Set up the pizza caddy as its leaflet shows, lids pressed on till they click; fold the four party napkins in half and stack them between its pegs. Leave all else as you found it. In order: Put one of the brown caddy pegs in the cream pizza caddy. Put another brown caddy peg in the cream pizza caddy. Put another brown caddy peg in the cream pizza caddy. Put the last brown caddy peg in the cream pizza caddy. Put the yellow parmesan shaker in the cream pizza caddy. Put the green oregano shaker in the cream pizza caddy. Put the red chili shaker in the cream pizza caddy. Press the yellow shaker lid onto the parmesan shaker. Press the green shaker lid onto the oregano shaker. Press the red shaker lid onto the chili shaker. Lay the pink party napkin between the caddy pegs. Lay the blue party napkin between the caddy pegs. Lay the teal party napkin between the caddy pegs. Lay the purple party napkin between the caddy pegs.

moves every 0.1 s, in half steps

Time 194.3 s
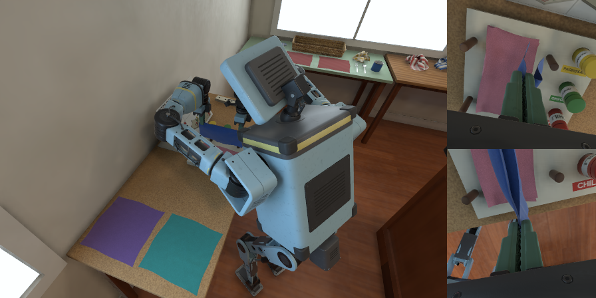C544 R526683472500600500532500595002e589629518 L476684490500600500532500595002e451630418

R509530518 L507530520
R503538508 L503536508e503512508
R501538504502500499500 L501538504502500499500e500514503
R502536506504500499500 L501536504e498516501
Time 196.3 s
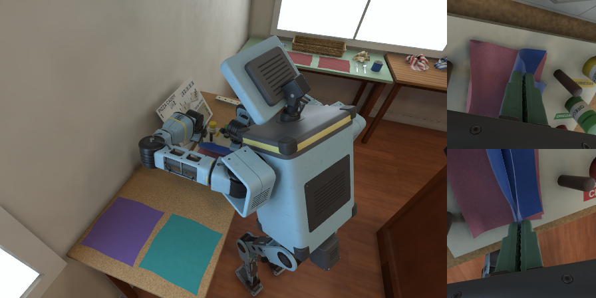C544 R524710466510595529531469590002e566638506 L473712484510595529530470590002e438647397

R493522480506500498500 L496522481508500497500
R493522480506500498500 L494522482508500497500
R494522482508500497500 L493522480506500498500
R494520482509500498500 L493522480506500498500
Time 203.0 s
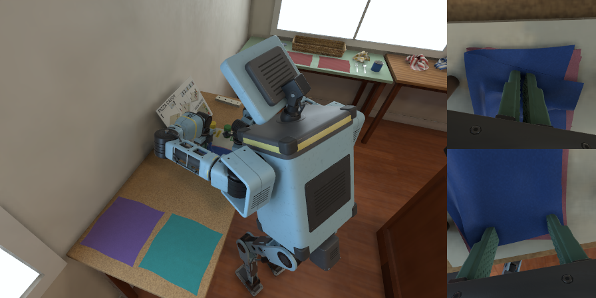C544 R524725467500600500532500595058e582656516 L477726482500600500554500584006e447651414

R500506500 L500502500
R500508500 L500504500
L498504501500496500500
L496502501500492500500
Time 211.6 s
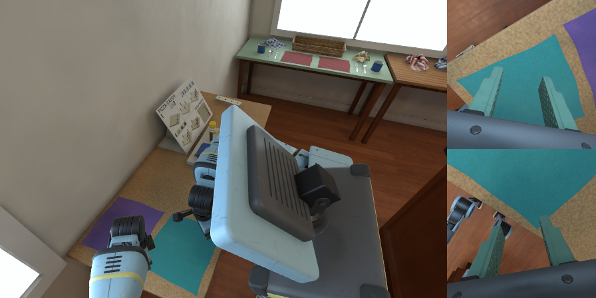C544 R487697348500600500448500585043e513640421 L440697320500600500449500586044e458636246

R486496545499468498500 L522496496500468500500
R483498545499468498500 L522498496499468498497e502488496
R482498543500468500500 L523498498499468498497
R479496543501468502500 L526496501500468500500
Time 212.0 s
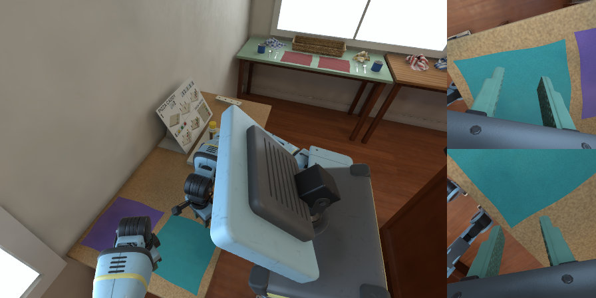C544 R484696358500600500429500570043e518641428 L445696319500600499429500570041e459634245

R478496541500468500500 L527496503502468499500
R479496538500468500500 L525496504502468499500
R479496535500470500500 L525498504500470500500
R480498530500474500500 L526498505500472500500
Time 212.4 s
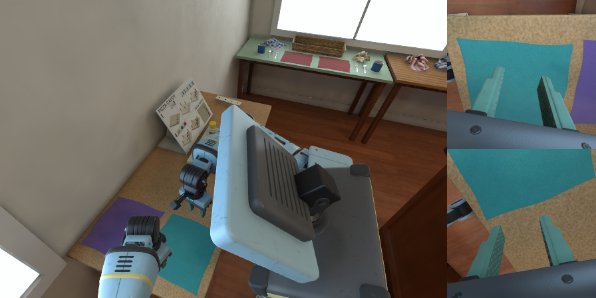C544 R479695366500600500415500553043e521642431 L450695320500600500415500553041e459634244

R483498525500478500500 L522498506500478500500
R486498518500482500500 L516498505500482500500
R490498513500488500500 L512498503500488500500
R494500509500492500500 L508500501500492500500
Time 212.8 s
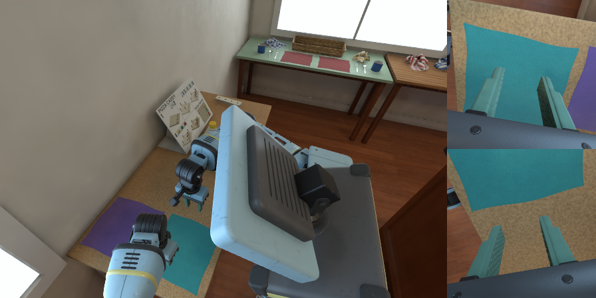C544 R476695371500600500408500538043e522642433 L455695321500600500407500538041e459633245

R496500505 L503500500
hold
hold
hold
R500508500 L500508500
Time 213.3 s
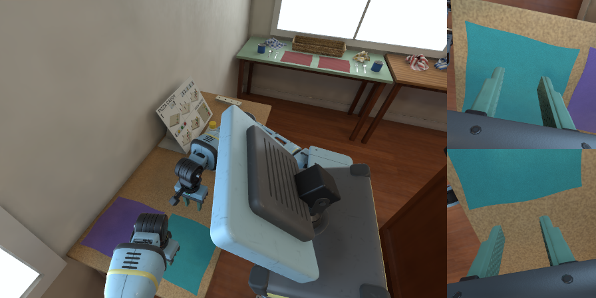C544 R475695372500600500407500537043e522642433 L455695321500600500407500536041e459633245

R500518500 L500518500e500502503
R502532499 L498532501
R499544498 L498544501
R499558498e496524498 L498562501500502500500
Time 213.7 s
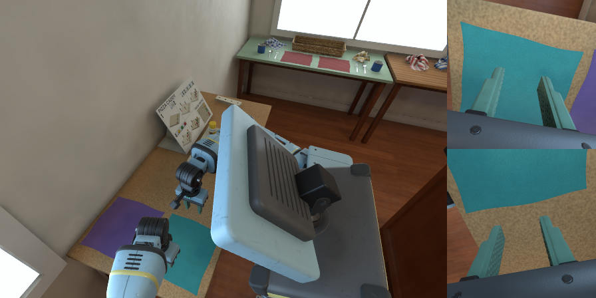C544 R475701372500600500407500537043e522645433 L455702322500600500407500536041e459636246

R499570498e500528500 L497572502
R500578500500502500500 L497580502500502500500
R500580500 L497580502
R502574499500502500500 L498578501500502500500e498538511
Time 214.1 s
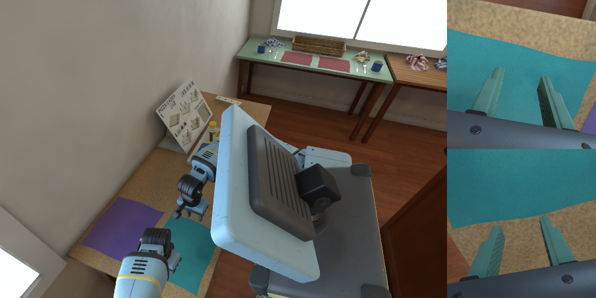C544 R475718371501600500407501538043e522653432 L455719322500600500407500538041e458645248

R500560497 L497562500e499528508
R502546499 L498546501500502500500e499524506
R500534500 L498534501e500518507
R500524500 L500524500
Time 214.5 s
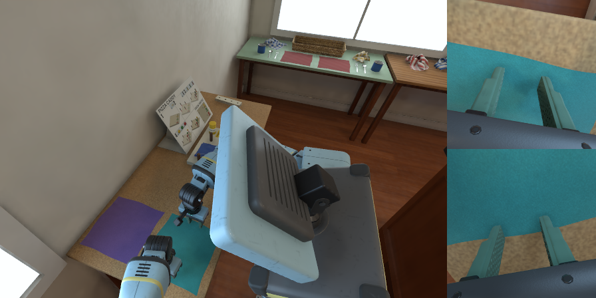C544 R475728371501600500408501539043e521659431 L454729322500600500408500539041e458650250

R500520500 L500520500
R500516500 L500516500
R500512500 L500512500
R500508500 L500508500
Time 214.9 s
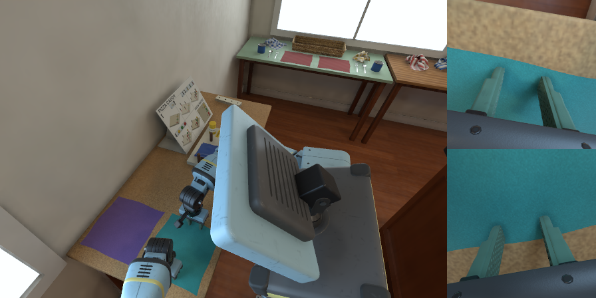C544 R475732371500600500408500539043e521661430 L454733322500600500408500539041e458652250

R500506500500500500497
hold
hold
hold
hold
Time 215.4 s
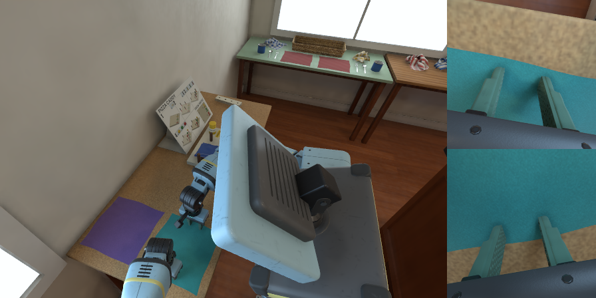C544 R475732371500600500408500539040e521661430 L454733322500600500408500539041e458652250

R500504500500500500495 L500504500500500500495
R500504500500500500490 L500504500500500500490
hold
R500502500500500500493 L500504500500500500493
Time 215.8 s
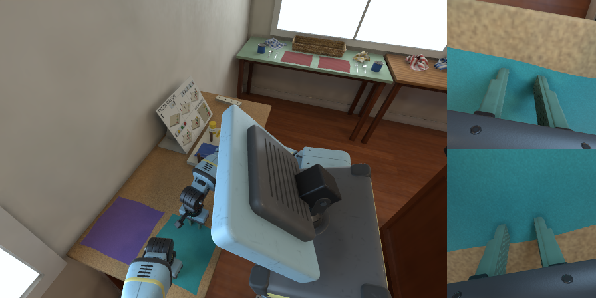C544 R475732371500600500408500539031e521661430 L454733322500600500408500539031e458652250

hold
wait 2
R500500500 L499500498
R500498500 L499498498
R498496501 L500496500
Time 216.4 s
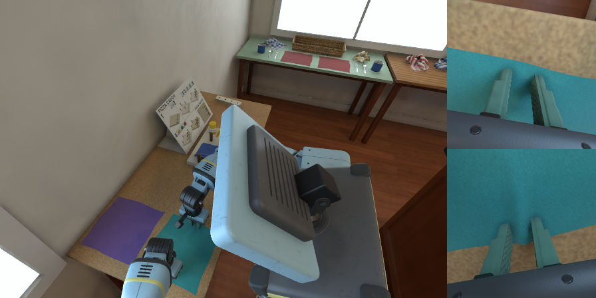C544 R475732371500600500408500539024e521660430 L454733322500600500408500539024e458652250

R498492501500500500515 L500494500500500500515
L500494500
R500496500500500500524 L500496500500500500528
L500498500
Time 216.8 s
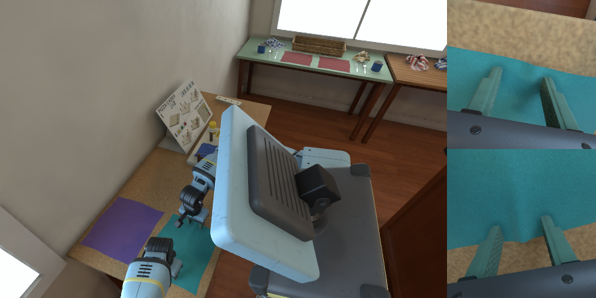C544 R475731371500600500408500539053e521660430 L454732322500600500408500539053e458652250

hold
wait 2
R502502499 L500502500
R502504499 L500504500
R500506500 L500508500
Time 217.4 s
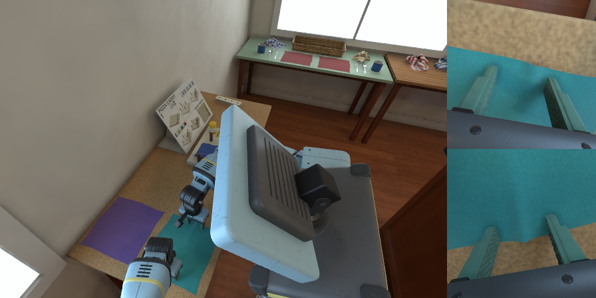C544 R475731371500600500408500539056e521660430 L454732322500600500408500539056e458652250

R498508501 L500508500
R500508500 L500506500
R500506500 L500504500
L500506500
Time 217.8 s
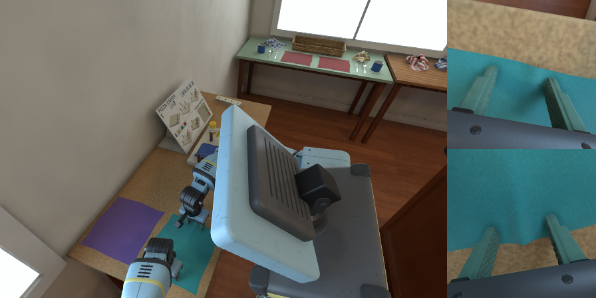C544 R475732371500600500408500539056e521661430 L454733322500600500408500539056e458652250

hold
hold
R502504499500500500496 L500504500500500500496
hold
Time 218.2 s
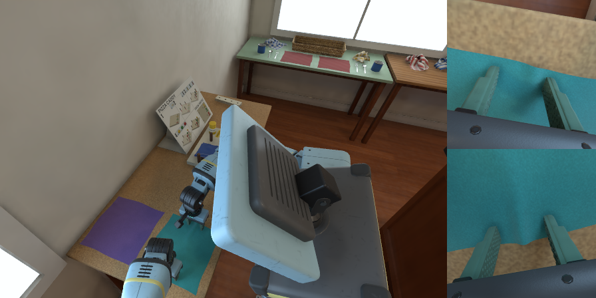C544 R475732371500600500408500539052e521661430 L454733322500600500408500539053e458652250

hold
hold
R500504500500500500497 L500506500502500499496
hold
R498504501500500500497 L500504500500500500500
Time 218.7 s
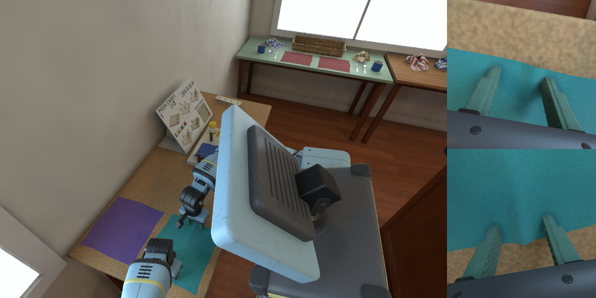C544 R475732371500600500408500539049e521661430 L454733322500600500408500539049e458653250

hold
R498504501500500500497 L500506500500500500496
hold
hold
hold
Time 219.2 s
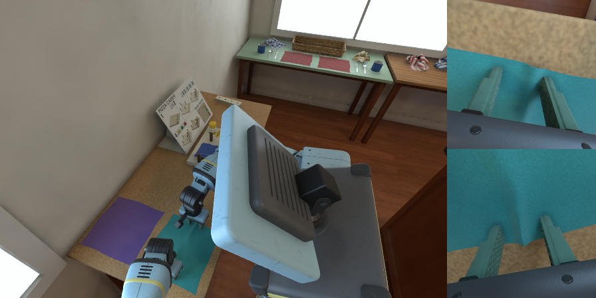C544 R475732371500600500408500539044e521661430 L454733322500600500408500539045e458653250

R500504500500500500497 L498504501500500500496
hold
hold
hold
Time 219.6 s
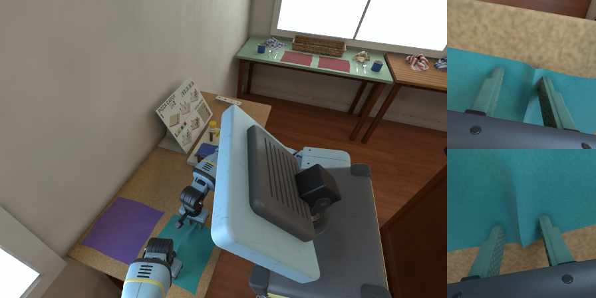C544 R475732371500600500408500539041e521661430 L454733322500600500408500539042e458653250

R500504500500500500496 L500506500500500500496
hold
hold
hold
R500504500500500500496 L500504500500500500496
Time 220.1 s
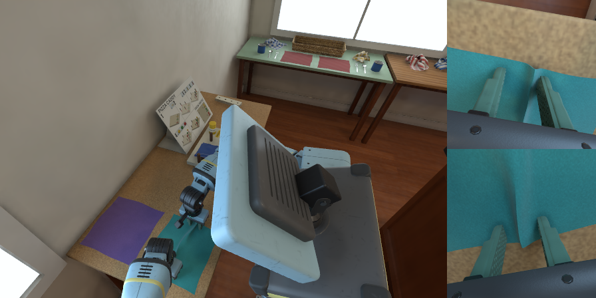C544 R475732371500600500408500539034e521661430 L454733322500600500408500539034e458653250

hold
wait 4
R498504501500500500496 L499504498500500500496
hold
hold
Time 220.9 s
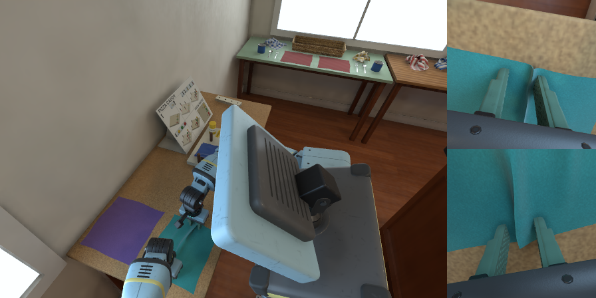C544 R475732371500600500408500539030e521661430 L454733322500600500408500539031e458653250

hold
R500504500500500500496 L500504500500500500496
hold
hold
hold
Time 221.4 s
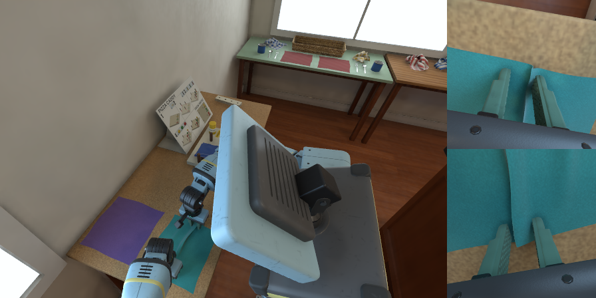C544 R475732371500600500408500539027e521661430 L454733322500600500408500539027e458653250

R500504500500500500497 L500504500500500500496
R500504500500500500497
R500504500500500500497
hold
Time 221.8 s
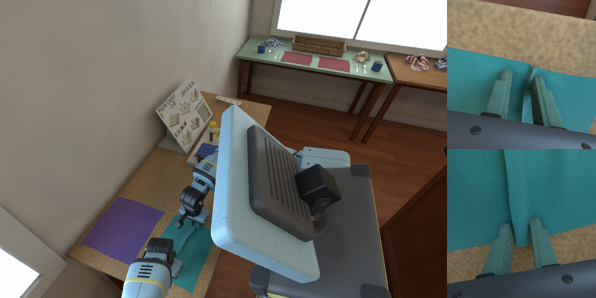C544 R475732371500600500408500539021e521661430 L454733322500600500408500539023e458653250

R498504501500500500497 L499504498500500500496
hold
L500504500
hold
R501504502500500500497 L500504500500500500496
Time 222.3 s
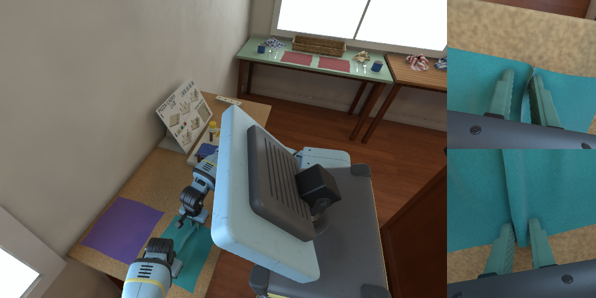C544 R475732371500600500408500539019e521661430 L454733322500600500408500539020e458653250

hold
hold
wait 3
R498504501500500500496 L499504498500500500496
hold
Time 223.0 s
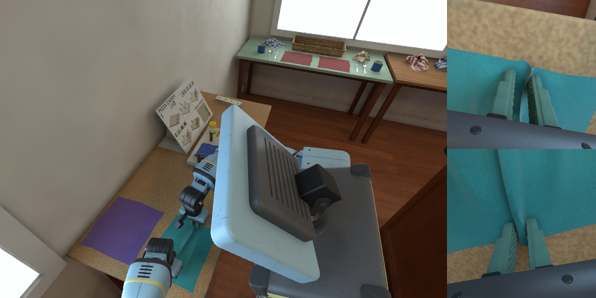C544 R475732371500600500408500539012e521661430 L454733322500600500408500539016e458653250

hold
hold
R501502502500502500497 L500504500499500498496
R501502502500502500505
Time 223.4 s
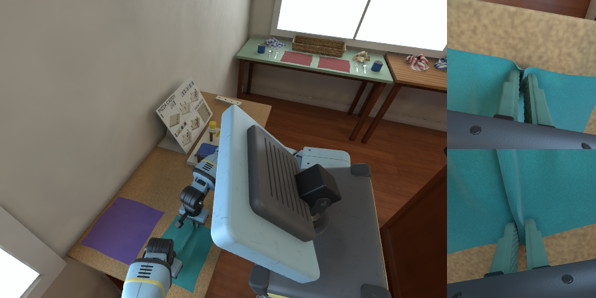C544 R475732371500600500408500539010e521661430 L454733322500600500408500539008e458653250

hold
hold
R500504500499500498504 L500504500500500500497
hold
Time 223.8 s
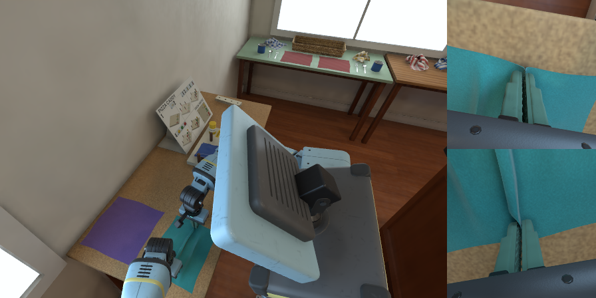C544 R475732371500600500408500539004e522661430 L454733322500600500408500539002e458653250

L500504497500500500505
hold
R501502502502500499495 L500504500500500500495
hold
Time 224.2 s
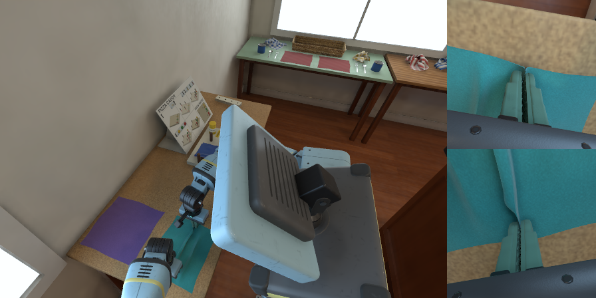C544 R475732371500600500408500539002e521661430 L454733322500600500408500539002e458653250

hold
hold
L500504497
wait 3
R500500500 L500500497
R500498500 L500498497
R501496502 L499496498
R501494502500498500510 L500494500500500500510
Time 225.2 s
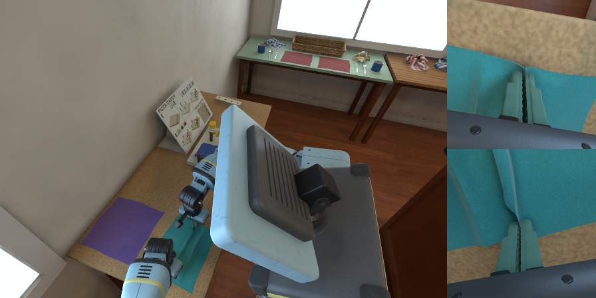C544 R475732371500600500408500539002e521661430 L454733322500600500408500539002e458653250

R500494500500500500507 L500494500500500500507
R500494500500500500509 L500496500500500500513
L500498500
R500498500 L500498500
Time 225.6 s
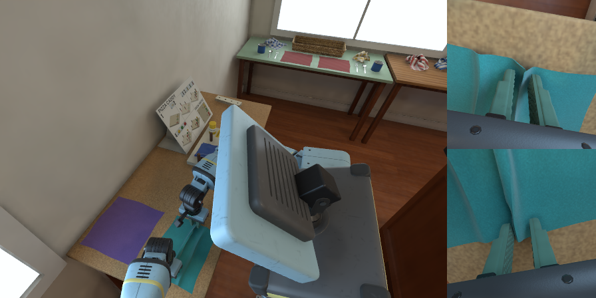C544 R475731371500600500408500539020e521660431 L454732322500600500408500539021e458652250

hold
R500500500500500500513 L500500500500500500512
R500498500 L500498500
R500492500500500500512 L500492500500500500512
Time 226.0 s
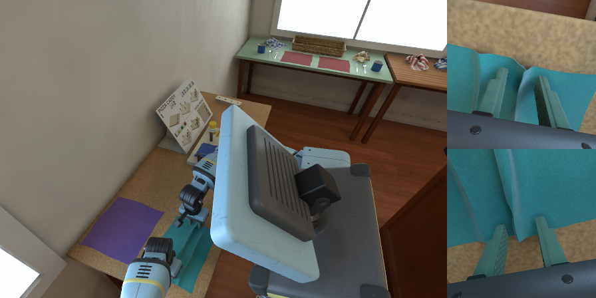C544 R475730371500600500408500539033e521660431 L454732322500600500408500539033e458652249

R500480500 L500480500
R500470500500500500514 L500470500500500500515
R499464498 L501464502e499474498
R499464498500500500507e497472502 L500464500500500500507
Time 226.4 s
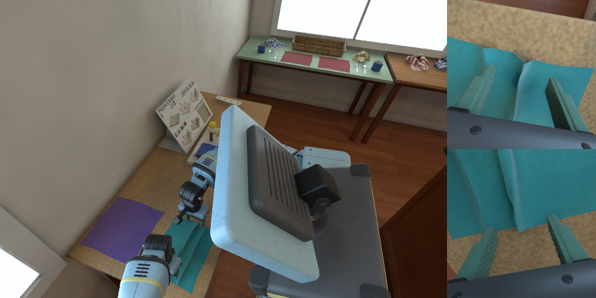C544 R475725371500600500408500539059e521657431 L454727322500600500408500539061e458648249

R500470500e500478503 L500472500
R500480500 L500480500
R500492500 L500490500
hold
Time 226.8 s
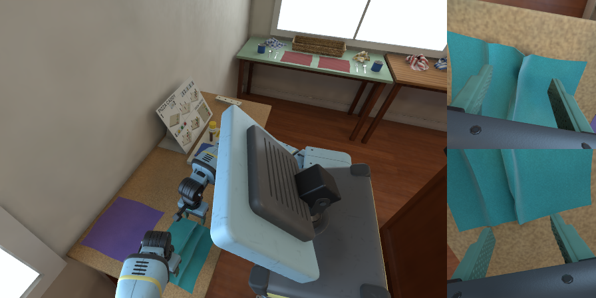C544 R475720371500600500408500539066e521654432 L454721322500600500408500539067e458645248

hold
hold
R503506498500500500494 L504508499500500500494
R505514496500500500485 L506516498500500500485
R506522495 L509522498
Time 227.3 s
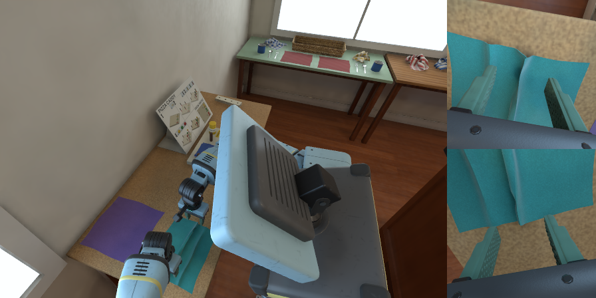C544 R475721371500600500408500539051e521655431 L455722322500600500408500539052e458646248

R508524497500498500500 L509524498
R506524498 L507524500
R502520499 L504520499500498500500
R500518500 L502518499
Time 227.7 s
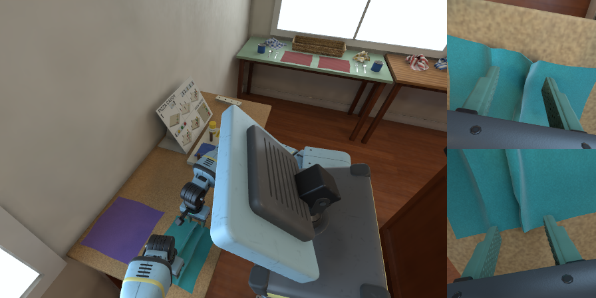C544 R476726370500600500408500538051e521657431 L456727322500600500407500538052e458649249

R500518500 L500518500
R500518500 L500518500
R500518500 L500516500
R500516500 L500516500
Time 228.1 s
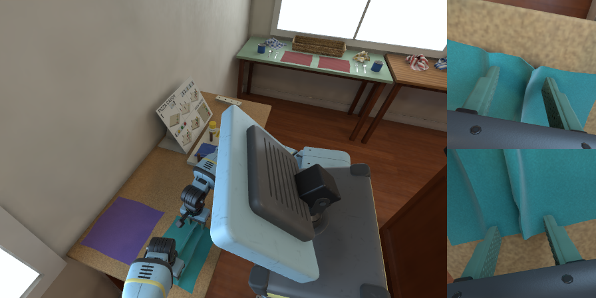C544 R476730370500600500408500538051e521659431 L456731322500600500407500538052e458651249

R501514502 L500514500
L500508500
R500502500
R499500498500500500497
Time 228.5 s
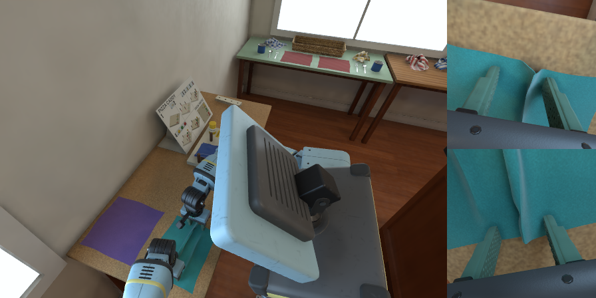C544 R476732370500600500408500538051e522660431 L456733322500600500407500538052e458652249

hold
R500500500
hold
hold
R500500500500500500497 L500500500500500500494
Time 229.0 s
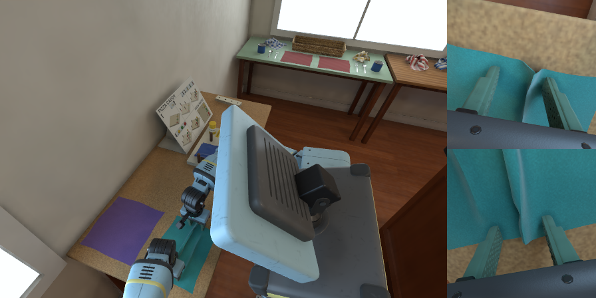C544 R476732370500600500408500538048e521660430 L456733322500600500407500538052e458652249

hold
hold
hold
R500500500500500500496 L500500500500500500496
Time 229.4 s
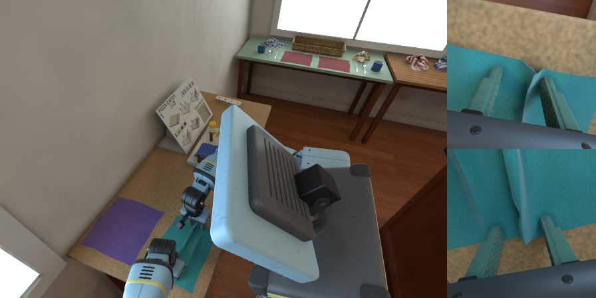C544 R476732370500600500408500538045e521660430 L456733322500600500407500538046e458652249

hold
hold
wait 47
R500500500500500500495 L500500500500500500495
hold
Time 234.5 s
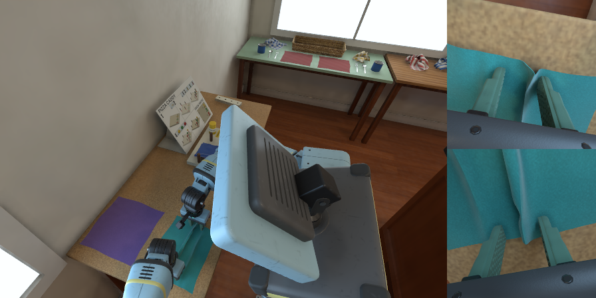C544 R476732370500600500408500538040e521660430 L456733322500600500407500538039e458652249

hold
hold
R500500500500500500496 L500500500500500500495
hold
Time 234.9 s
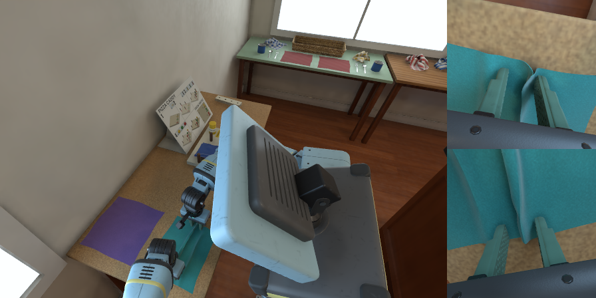C544 R476732370500600500408500538032e521660430 L456733322500600500407500538032e458652249

R500500500500500500495 L500500500500500500496
hold
R500500500500500500496 L500500500500500500495
hold
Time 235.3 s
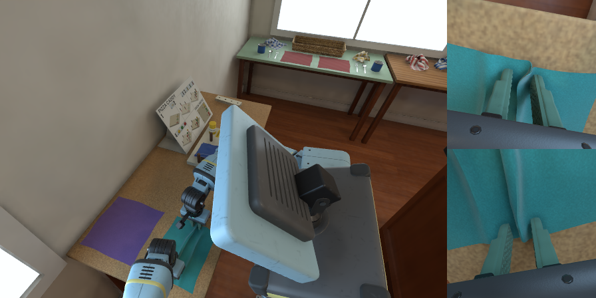C544 R476732370500600500408500538023e521660430 L456733322500600500407500538023e458652249

R500500500500500500495 L500500500500500500496
hold
R500500500500500500496 L500500500500500500495
hold
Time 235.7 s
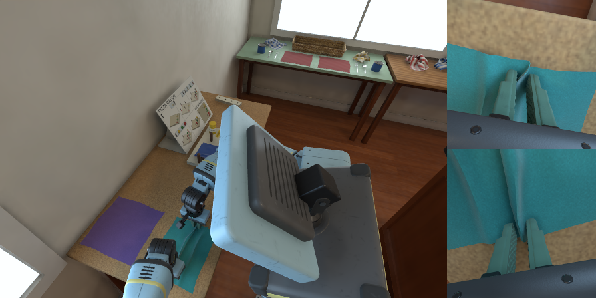C544 R476732370500600500408500538014e521660430 L456733322500600500407500538014e458652249

R500500500500500500495 L500500500500500500496
hold
hold
hold
R500500500500500500497 L500500500500500500497
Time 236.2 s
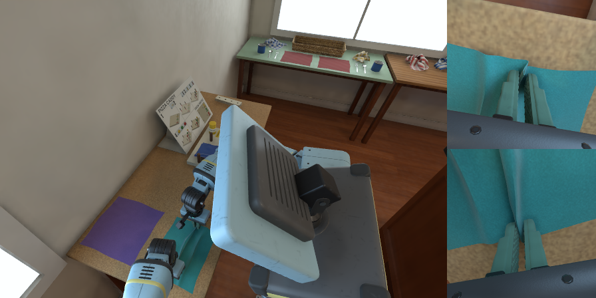C544 R476732370500600500408500538008e521660430 L456733322500600500407500538009e458652249

hold
R500500500500500500505 L500500500500500500505
hold
R500500500500500500495 L500500500500500500495
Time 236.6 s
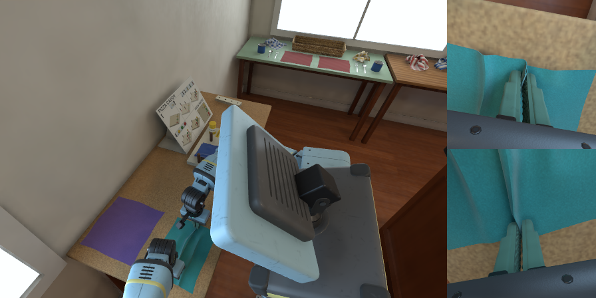C544 R476732370500600500408500538004e521660430 L456733322500600500407500538005e458652249

hold
hold
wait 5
R500494500 L500494500
R500486500 L500486500
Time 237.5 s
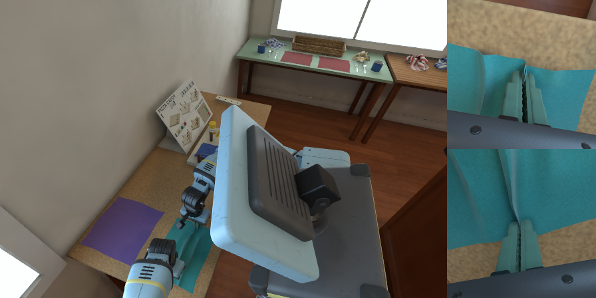C544 R476731370500600500408500538002e521660430 L456733322500600500407500538002e458652249

R500476500 L498476501
R500466500 L501468502
R499454498 L501456502e499470498
R499446498 L500444500
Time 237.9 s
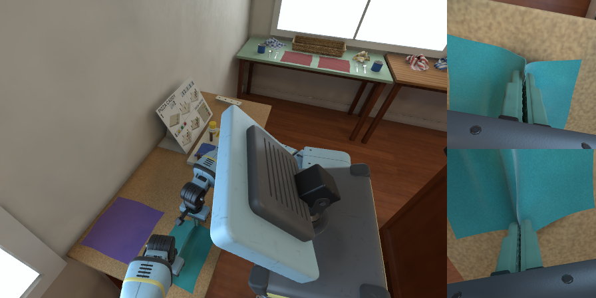C544 R476724370500600500408500538002e521657431 L456725322500600500407500538002e458648248

R499438498e501464504 L500438500
R499432498e501458504 L500432500
R497430500e501460504 L500430500
R500432500500502500500 L499432498
